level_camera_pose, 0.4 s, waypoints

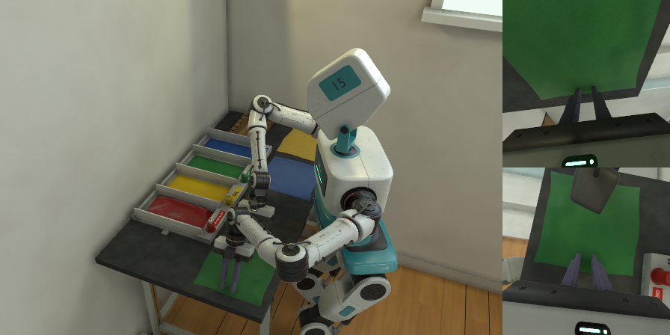R 9 1221 1142, -14 93 -35, -93 0 37, 26. L -67 1220 952, -14 91 -38, 93 0 -36, 26. Base. Camera 2058, 1 60 80, 100 -1 0
R502805535486593465407500537026 L483805488486591462593500464026 B500500500

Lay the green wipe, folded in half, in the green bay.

R502806535486593465407500537016 L483806488486591462593500464016
